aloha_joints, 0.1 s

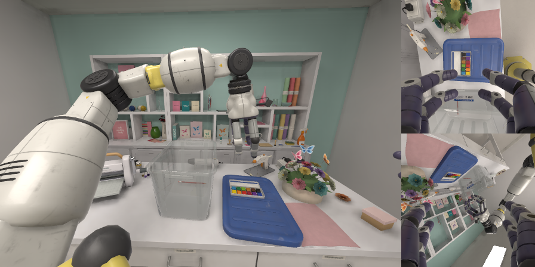R joints 108 53 -87 94 -20 57 56, 687 -133 357, -2 96 -28, -93 9 37, 202, tips 29 -117 235, 29 117 235, -29 117 235, -29 -117 235. L joints -38 142 66 93 -57 89 -98, 683 294 291, 20 -7 -98, -82 -55 -13, 65, tips 29 51 234, 29 -40 221, -29 -40 221, -29 41 223. Torso joints 485. Camera 142 62 499, 72 65 -25, 67 -74 0
[-0.658, 2.470, 1.144, 1.624, -0.989, 1.547, -1.716, 0.32, 0.029, 0.051, 0.234, 0.029, -0.040, 0.221, -0.029, -0.040, 0.221, -0.029, 0.041, 0.223, 1.893, 0.919, -1.512, 1.642, -0.356, 0.999, 0.970, 1.00, 0.029, -0.117, 0.235, 0.029, 0.117, 0.235, -0.029, 0.117, 0.235, -0.029, -0.117, 0.235, 0.485]

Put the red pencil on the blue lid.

[-0.601, 2.414, 1.127, 1.626, -0.974, 1.626, -1.756, 0.24, 0.029, 0.039, 0.216, 0.029, -0.033, 0.211, -0.029, -0.033, 0.211, -0.029, 0.032, 0.210, 1.894, 0.919, -1.513, 1.641, -0.357, 1.000, 0.972, 1.00, 0.029, -0.117, 0.235, 0.029, 0.116, 0.235, -0.029, 0.116, 0.235, -0.029, -0.116, 0.235, 0.485]
